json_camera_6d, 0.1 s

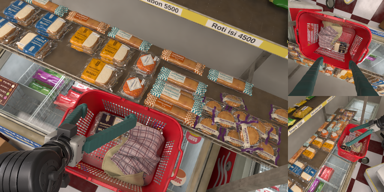R -131 69 778, 17 -17 97, -97 -19 14, 153. Camera 1836, 13 -48 -86
{"arm": {"position": [-0.131, 0.069, 0.778], "rotation": [-0.163, 0.967, 0.198, -0.972, -0.192, 0.138], "gripper": 0.153}}

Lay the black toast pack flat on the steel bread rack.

{"arm": {"position": [-0.136, 0.079, 0.803], "rotation": [-0.169, 0.966, 0.197, -0.970, -0.199, 0.142], "gripper": 0.150}}
